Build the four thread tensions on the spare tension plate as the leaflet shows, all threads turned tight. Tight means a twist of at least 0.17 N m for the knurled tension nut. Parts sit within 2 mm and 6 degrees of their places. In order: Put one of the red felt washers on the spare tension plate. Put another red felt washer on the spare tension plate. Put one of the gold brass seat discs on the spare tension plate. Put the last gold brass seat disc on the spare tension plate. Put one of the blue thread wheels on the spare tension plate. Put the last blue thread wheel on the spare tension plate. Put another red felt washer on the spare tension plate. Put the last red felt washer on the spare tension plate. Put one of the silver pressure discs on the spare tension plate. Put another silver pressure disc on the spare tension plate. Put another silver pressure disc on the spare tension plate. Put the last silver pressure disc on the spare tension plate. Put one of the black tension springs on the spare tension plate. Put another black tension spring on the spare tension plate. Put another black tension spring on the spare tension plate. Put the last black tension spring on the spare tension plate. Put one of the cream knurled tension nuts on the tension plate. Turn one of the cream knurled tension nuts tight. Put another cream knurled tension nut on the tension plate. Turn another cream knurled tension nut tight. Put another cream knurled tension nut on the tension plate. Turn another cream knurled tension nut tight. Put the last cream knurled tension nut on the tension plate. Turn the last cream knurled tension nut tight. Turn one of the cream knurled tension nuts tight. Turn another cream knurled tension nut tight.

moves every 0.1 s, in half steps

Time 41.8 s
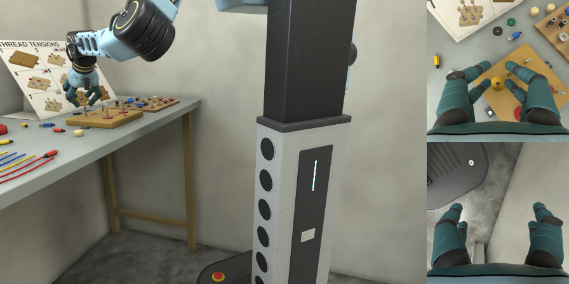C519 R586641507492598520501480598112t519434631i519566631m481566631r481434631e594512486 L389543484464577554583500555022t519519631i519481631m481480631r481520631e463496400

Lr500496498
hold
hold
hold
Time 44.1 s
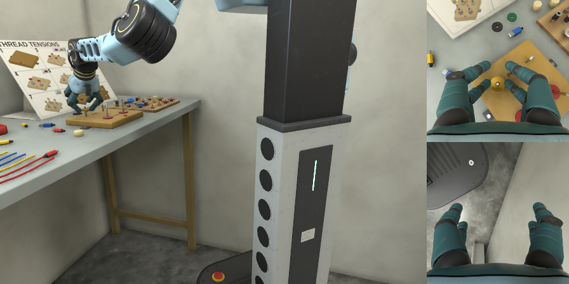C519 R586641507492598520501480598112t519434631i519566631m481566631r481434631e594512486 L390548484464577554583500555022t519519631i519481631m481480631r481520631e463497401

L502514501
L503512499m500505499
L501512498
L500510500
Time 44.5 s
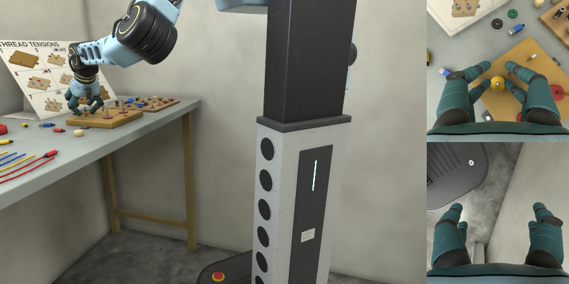C519 R586641507492598520501480598112t519434631i519566631m481566631r481434631e594512486 L390551484464577553583500555022t519519631i519481631m481480632r481519631e463498401

L500506500e494496498
Lm500506498
hold
Lr500495499
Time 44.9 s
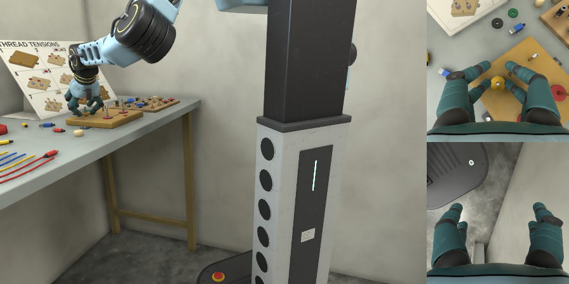C519 R586641507492598520501480598112t519434631i519566631m481566631r481434631e594512486 L389551484464576554583500555022t519519631i519481631m481480631r481520631e463497401

hold
Lt500507500i500493500m500498499r500503500
L502498501m500496499r500504500
Lm500495499r500505500
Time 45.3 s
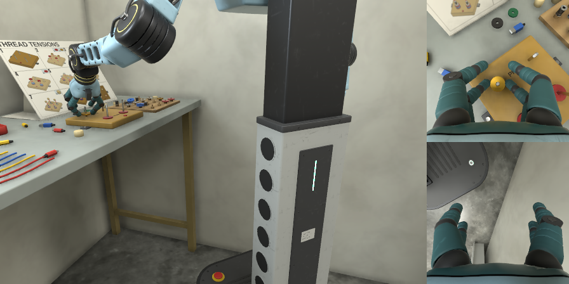C519 R586641507492598520501480598112t519434631i519566631m481566631r481434631e594512486 L390551484464577553583500555034t519525631i519475631m481478631r481522631e463497401

L502496501m500496500r500505500
L502488501m500496501
L502468501
L504444506r500501500
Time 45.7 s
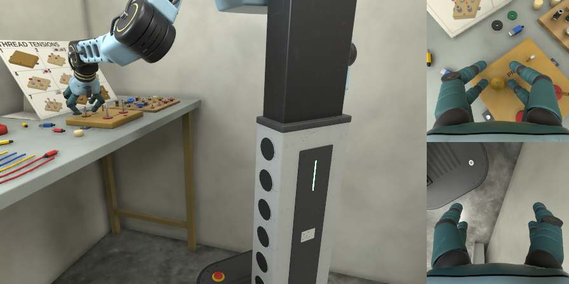C519 R586641507492598520501480598112t519434631i519566631m481566631r481434631e594512486 L390548484464577553583500555036t519526631i519474631m481474631r481526631e463497401

L513422522
L527416547
L546432585500498500500
L561456617500494500500
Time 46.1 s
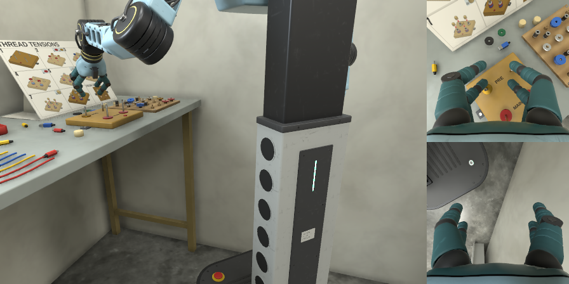C519 R586641507492598520501480598112t519434631i519566631m481566631r481434631e594512486 L395535494464577553583500556036t519526631i519474631m481474631r481526631e461498403

L569476635500492500500e487546587
L573486641500492500500e491546600
L574492639502490501500e500542610
L576496640503490499500
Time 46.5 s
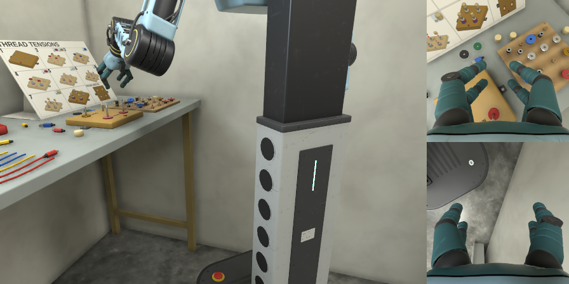C519 R586641507492598520501480598112t519434631i519566631m481566631r481434631e594512486 L407533518461577550579500561036t519526631i519474631m481474631r481526631e460506420

L576500640503488499500
L576506640500488500500
L577512638500488500500
L575516637500490500500e531500624
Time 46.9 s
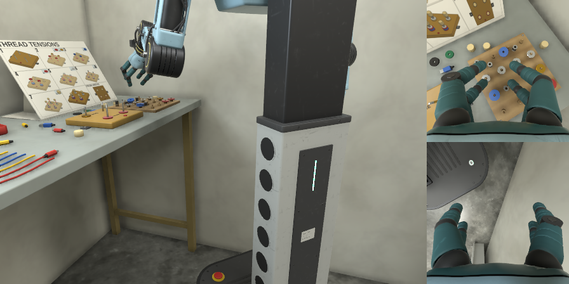C519 R586641507492598520501480598112t519434631i519566631m481566631r481434631e594512486 L420535543457577547574500567036t519526631i519474631m481474631r481526631e465511443

L574524634502490501500e530488619
L570532627502492501500
L563540609502494501500
L552546587503496499500
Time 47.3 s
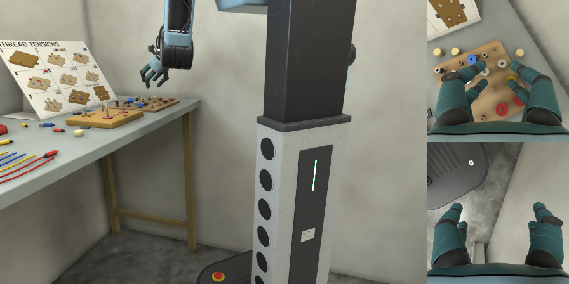C519 R586641507492598520501480598112t519434631i519566631m481566631r481434631e593512486 L432540565454577545570501571036t519526631i519474631m481474631r481526631e470508463

L534548554
L521544530
L509530510501500498500
hold
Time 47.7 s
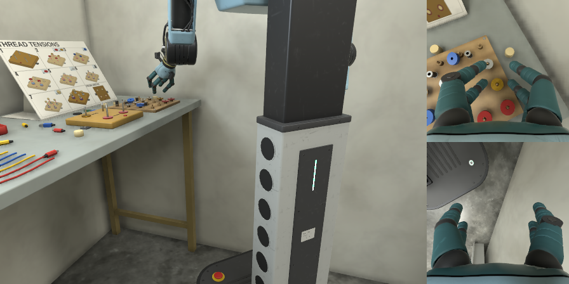C519 R586641507492598520501480598112t519434631i519566631m481566631r481434631e593512486 L435547571454576545570500572036t519526631i519474631m481474631r481526631e473505470

hold
hold
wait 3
L500500496
L498500495
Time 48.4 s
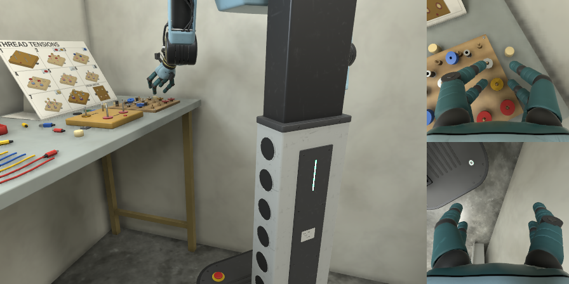C519 R586641507492598520501480598112t519434631i519566631m481566631r481434631e593512486 L435547571454577545570500572036t519526631i519474631m481474631r481526631e473505470

hold
hold
hold
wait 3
L501514496
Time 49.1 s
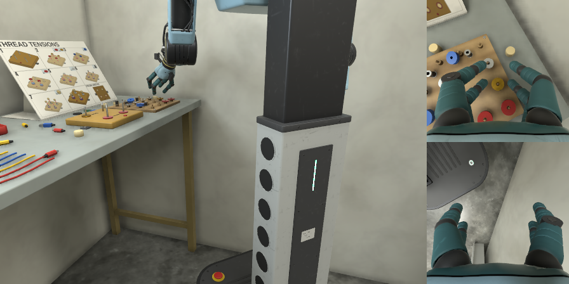C519 R586641507492598520501480598112t519434631i519566631m481566631r481434631e593512486 L435547570454577545570500572036t519526631i519474631m481474631r481526631e473505470

L501528496
L501538496
L499532497
L499522497
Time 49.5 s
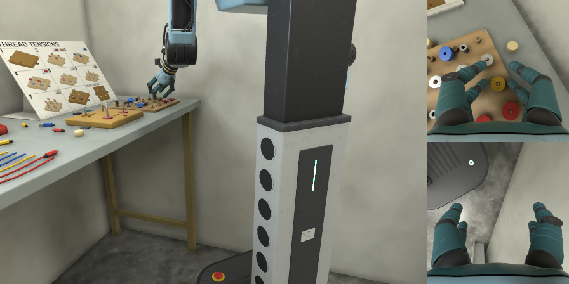C519 R586641507492598520501480598112t519434631i519566631m481566631r481434631e593512486 L435553570454577545570500572036t519526631i519474631m481474631r481526631e473505470

hold
hold
hold
L501500498t500495500i500505500m500505500r500495500
hold
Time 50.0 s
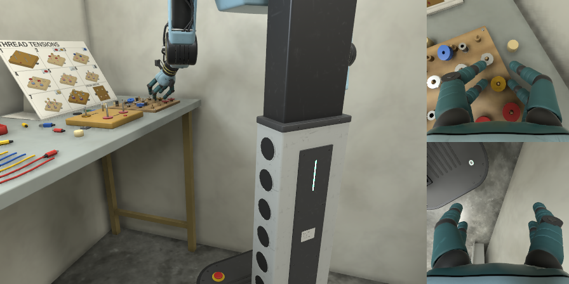C519 R586641507492598520501480598112t519434631i519566631m481566631r481434631e593512486 L435554570454577545570500572035t519525631i519474631m481474631r481525631e473505470

Lt500495500i500505500m500506500
Lt500498500i500502500m500503500
Lt500495498i500507498m500508497r500493498
Lt500494498i500508498m500509497r500492498
